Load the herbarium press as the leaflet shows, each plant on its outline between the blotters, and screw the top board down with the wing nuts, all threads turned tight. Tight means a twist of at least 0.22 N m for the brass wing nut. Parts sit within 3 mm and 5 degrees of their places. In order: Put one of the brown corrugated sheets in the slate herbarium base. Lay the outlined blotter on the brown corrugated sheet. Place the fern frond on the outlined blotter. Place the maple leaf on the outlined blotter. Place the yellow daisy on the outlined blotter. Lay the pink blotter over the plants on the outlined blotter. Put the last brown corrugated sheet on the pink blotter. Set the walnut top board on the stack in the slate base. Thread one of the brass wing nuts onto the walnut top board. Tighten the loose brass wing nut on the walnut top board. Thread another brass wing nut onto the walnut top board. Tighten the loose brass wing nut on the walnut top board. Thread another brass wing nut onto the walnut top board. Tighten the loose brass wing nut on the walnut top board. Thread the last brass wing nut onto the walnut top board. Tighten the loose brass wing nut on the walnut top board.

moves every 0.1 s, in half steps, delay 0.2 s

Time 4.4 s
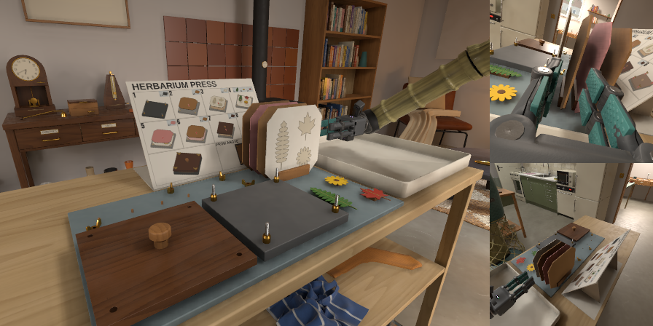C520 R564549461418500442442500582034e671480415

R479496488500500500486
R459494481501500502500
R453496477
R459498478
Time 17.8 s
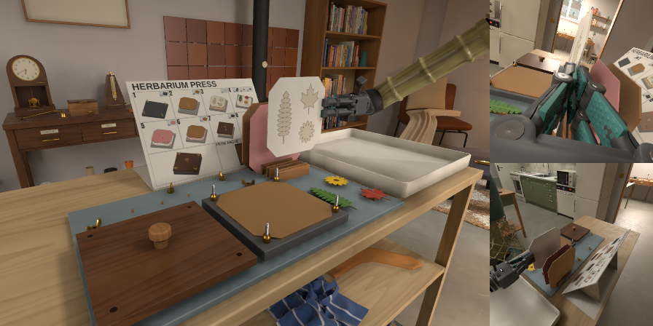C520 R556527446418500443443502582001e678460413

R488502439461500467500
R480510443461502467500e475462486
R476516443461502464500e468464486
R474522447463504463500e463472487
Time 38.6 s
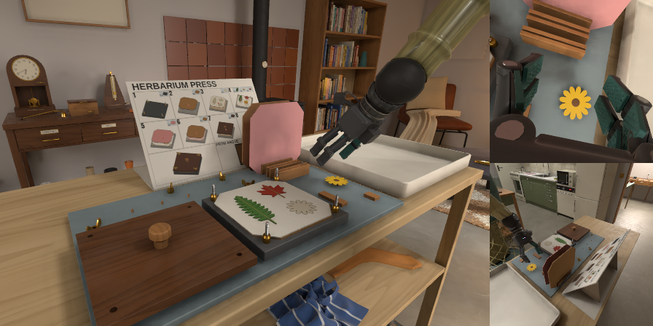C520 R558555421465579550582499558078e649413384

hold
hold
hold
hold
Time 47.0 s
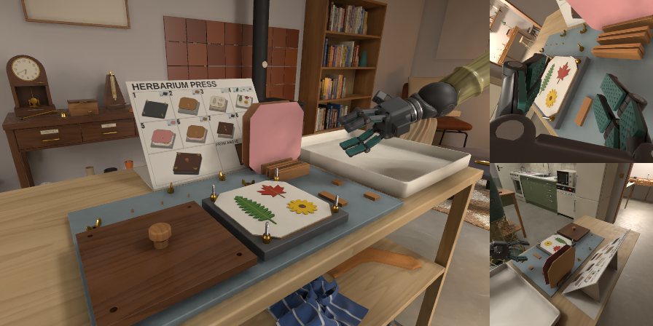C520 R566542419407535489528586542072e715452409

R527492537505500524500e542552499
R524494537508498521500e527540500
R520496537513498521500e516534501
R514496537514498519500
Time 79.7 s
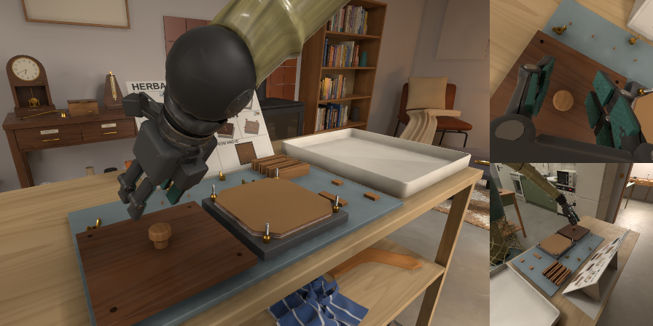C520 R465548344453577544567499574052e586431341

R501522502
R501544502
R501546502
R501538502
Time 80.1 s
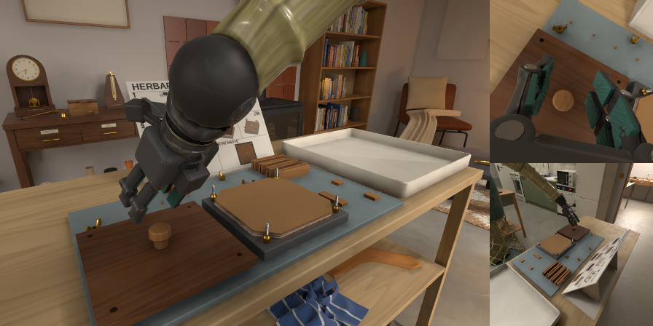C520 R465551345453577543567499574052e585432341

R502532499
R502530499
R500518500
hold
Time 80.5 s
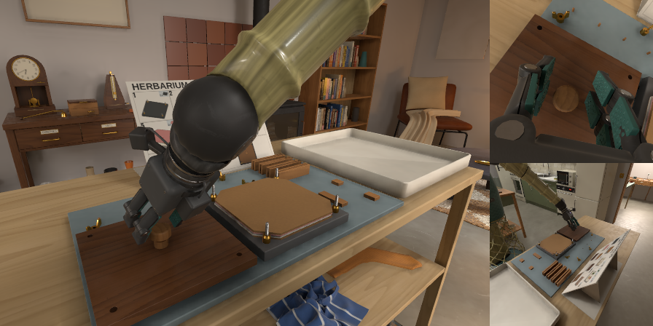C520 R466559345453577544567499574052e583437341

hold
hold
R500500500500500500460
R500500500500500500460
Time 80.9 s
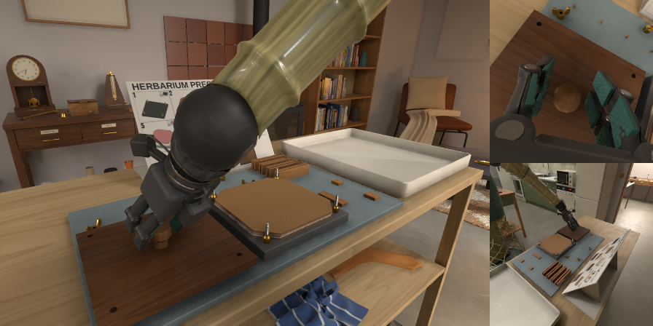C520 R466561345453577544567499574052e582439341

R502500499500500500460
R500500497500500500462
hold
hold
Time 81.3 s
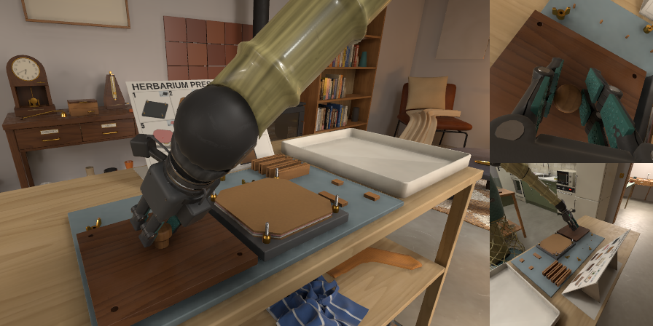C520 R465561345453577544567499574032e582439341

R500494500
R500470500
R500440500
R506426501
R516434508e528454507
R539456529e536454518
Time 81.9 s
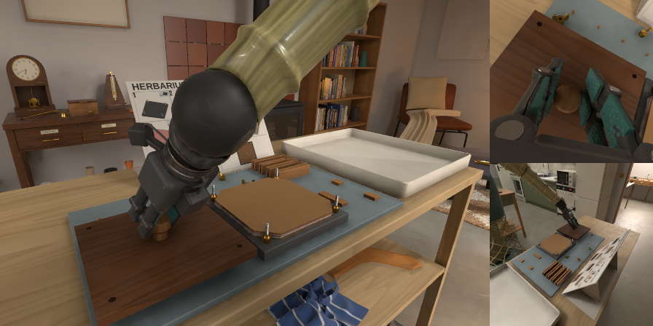C520 R465555345453577543567499574032e584435342

R563480548e546456533
R578494559e551462542
R583496563e555464544
R584496560e555468544
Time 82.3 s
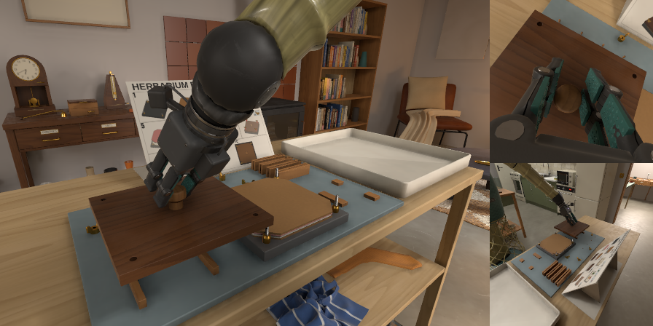C520 R473546351452576544567499574032e592425346

R582498561e556472543
R582498561e558474545
R582498561e558478545
R575500554e555484541
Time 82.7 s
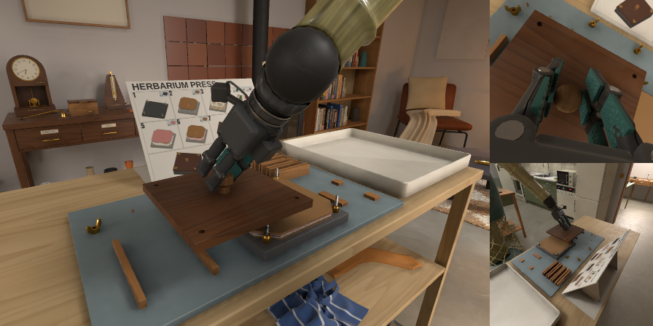C520 R491545365452576543567500574032e604418356

R567502547e550490538
R553506538e538496532
R540508530e528500524
R523506515
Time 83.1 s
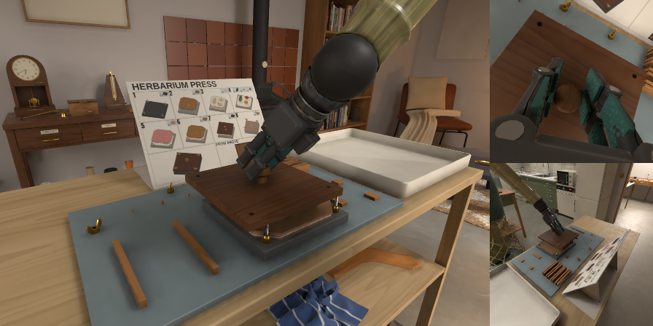C520 R508546377452576543567500574032e617414366

hold
hold
hold
hold
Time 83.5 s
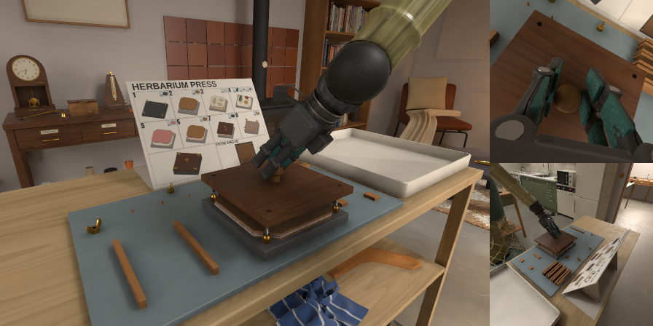C520 R514548381452577543567500574032e621415369

hold
R499498498
R500502497
R500504497
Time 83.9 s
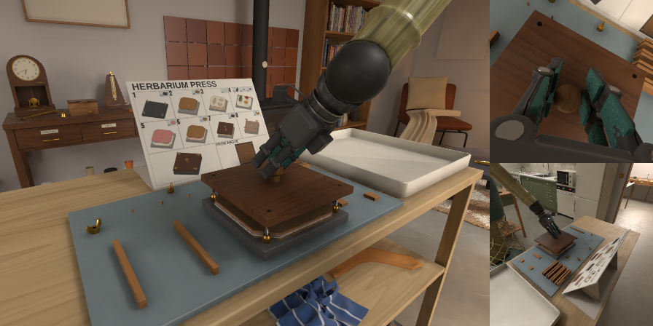C520 R514548381453577544567499574032e621415369

R500504497
R502506499
R502508499
R500508500
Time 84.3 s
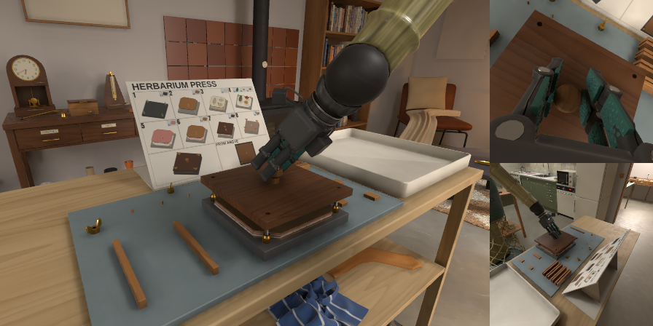C520 R513549381453577544567499574032e620416370

R499506498
R500506497
R502506499
R502506499
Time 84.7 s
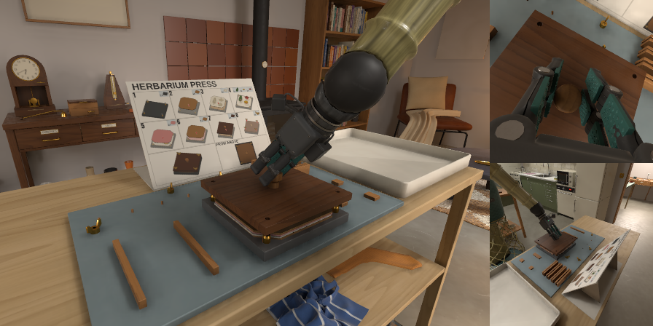C520 R513551381453577543567499574032e619417371

R502508499
R500508497
R500506497
R502504499
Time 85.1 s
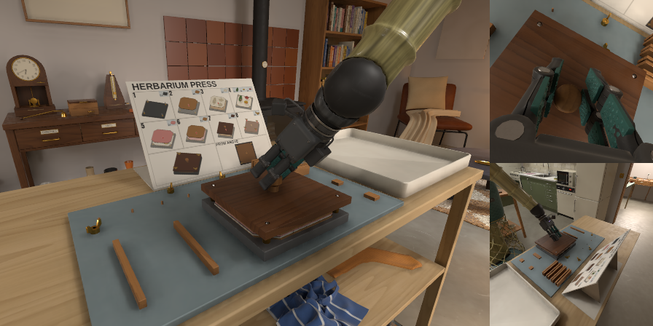C520 R513554381453577544567499574032e619419371

hold
hold
hold
R500500500500500500511
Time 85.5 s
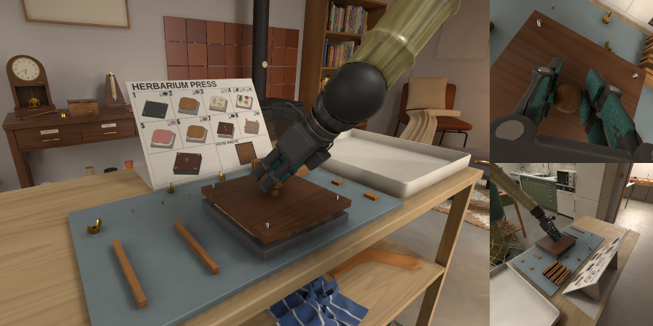C520 R513555381453577544567499574032e618420372

hold
hold
hold
R499484498
R499456498
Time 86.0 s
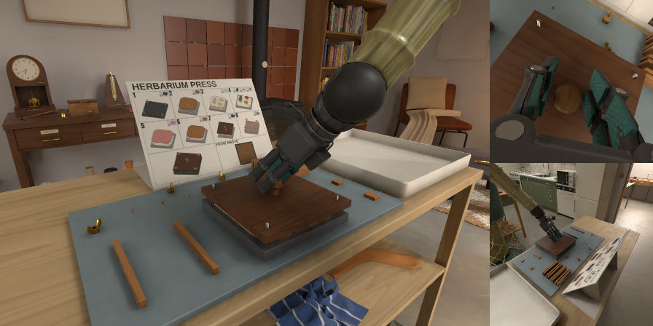C520 R513555381453577544567499574044e618420372

R502438499
R502438499e520452473
R500456500
hold
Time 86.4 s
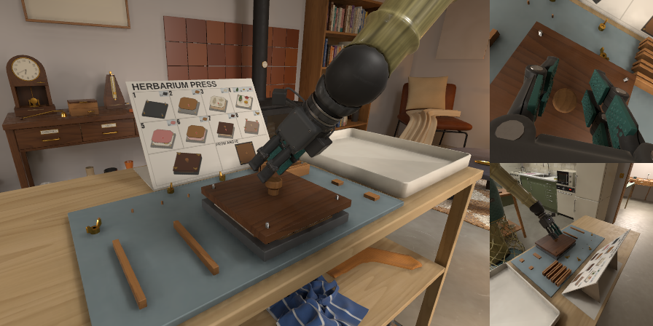C520 R513547381452576544567499574044e621415370

hold
R500500500
hold
hold
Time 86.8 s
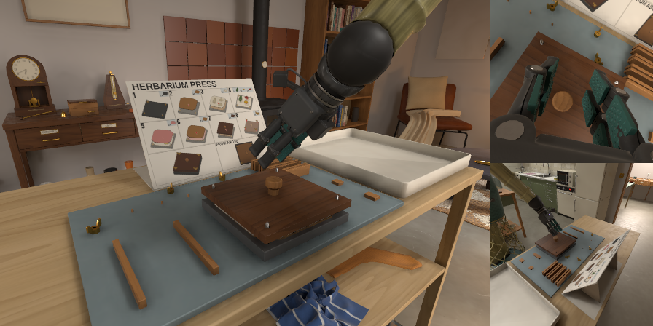C520 R513541381453577543567499574044e623410367

hold
hold
hold
R499498498
hold
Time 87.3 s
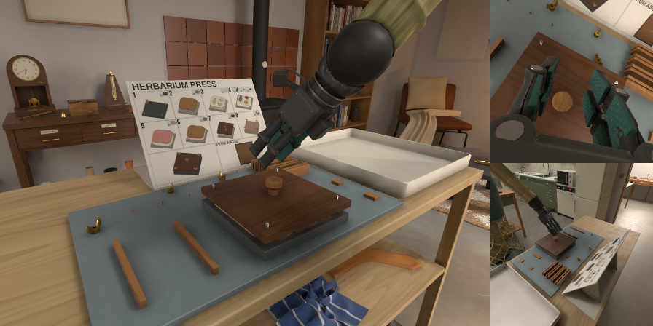C520 R513541381453577543567499574044e623410367

hold
B501500501
B507500510
B517500527
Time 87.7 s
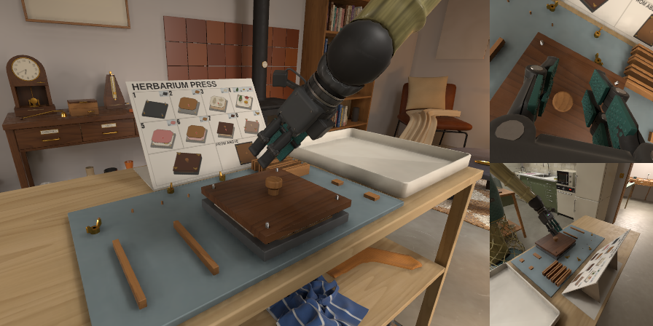C520 R513541381453577543567499574044e623410367

R493504498 B527501543
B535502555
B538502558
R499500498 B535502554
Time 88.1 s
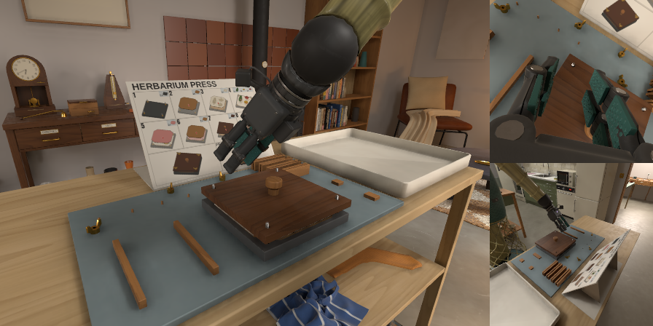C520 R492541370448576538559500581044e607410367

B529501545
R503496498 B520501529
B509500514
R507496502
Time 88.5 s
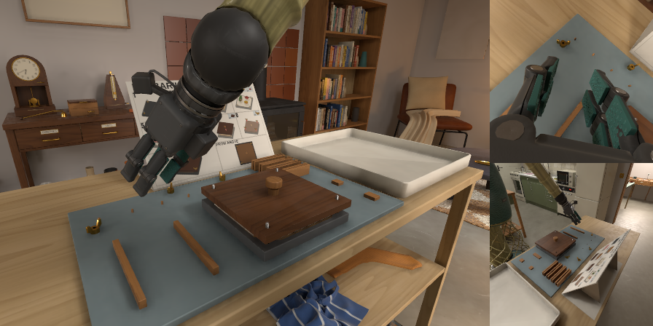C520 R461542350444577531547499588044e574410364

hold
hold
hold
hold
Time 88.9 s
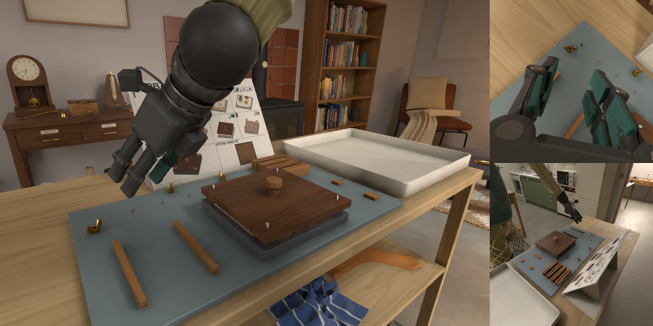C520 R460541349443576530545499589044e569410364

hold
R489502505506486488482
R474508512513472478500e478486447
R468506514514468475500e473488440
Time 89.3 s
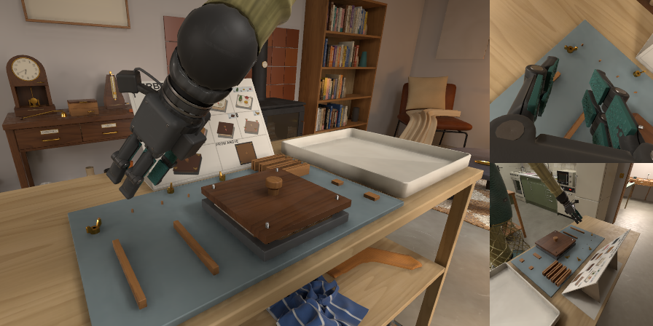C520 R460541349443577529544498590043e569410364

R471502511514468475500e481504474
R472502513512466476500e494532536
R472506516511466477500e500556574
R470508517511464477500e499560573
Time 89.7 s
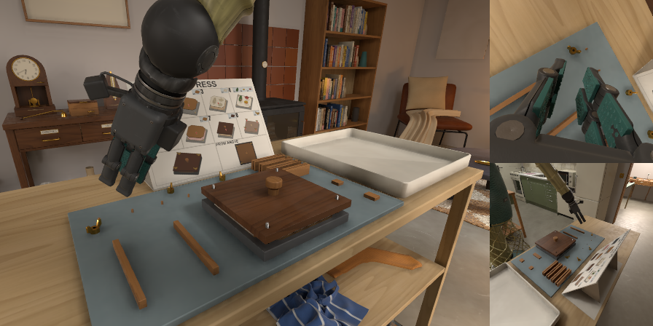C520 R453542351452584525519482597026e564409354

R467506516511458475500
R465504513511456475500e489570555
R462506516510452473500e489594565
R460510520509446471500e484614566
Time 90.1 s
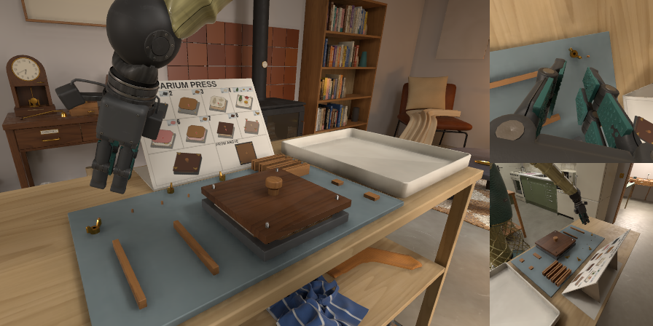C520 R446544355462590519486474595026e564422369

R458512524506442471500e475604541
R460512520504440472500e467584509
R462514513504436472500
R468524511501434474500
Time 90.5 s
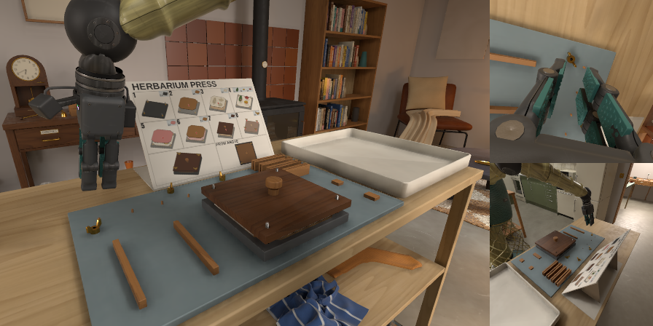C520 R437546360477597511443477579026e559444381

R475534511497434475500
R490548507494432475500
R497546500495442479500
R500524497497470490500
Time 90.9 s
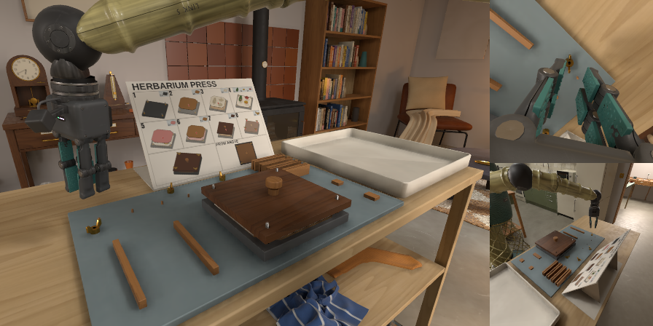C520 R431552362493600503409493541026e551461378

R500504497
hold
R500498500501500502500
R498510501
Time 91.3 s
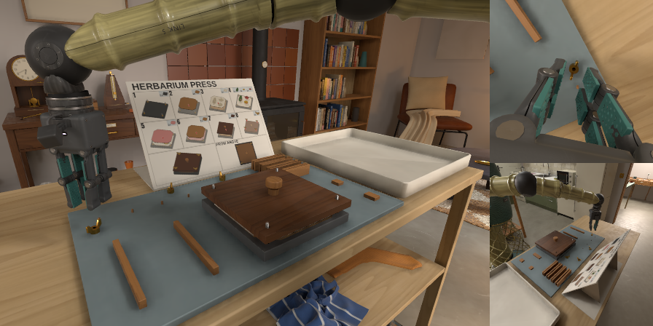C520 R431557362500600500403501522026e547470375

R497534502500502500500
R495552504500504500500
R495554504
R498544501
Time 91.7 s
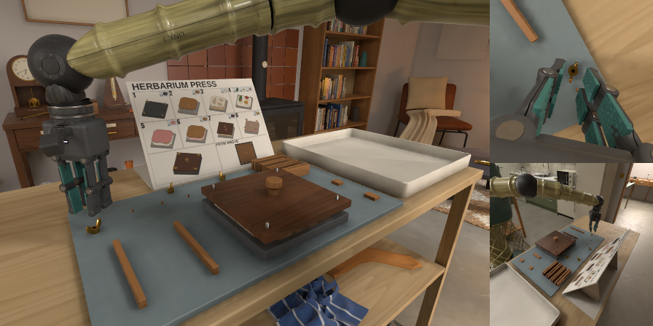C520 R430561362500600500403500523026e546472374

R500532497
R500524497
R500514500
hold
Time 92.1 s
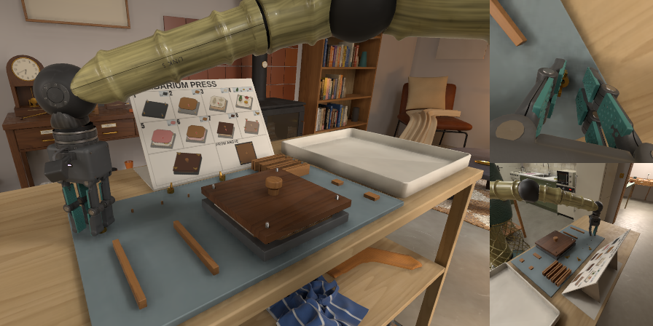C520 R430570362500600500403500524026e545478373

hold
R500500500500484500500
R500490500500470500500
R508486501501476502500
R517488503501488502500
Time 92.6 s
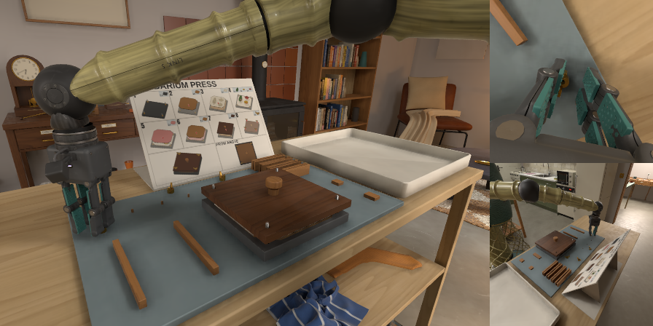C520 R430570362501600500402501519026e544478373

R515500504500494500500
R508512501
R502518499
R500524500
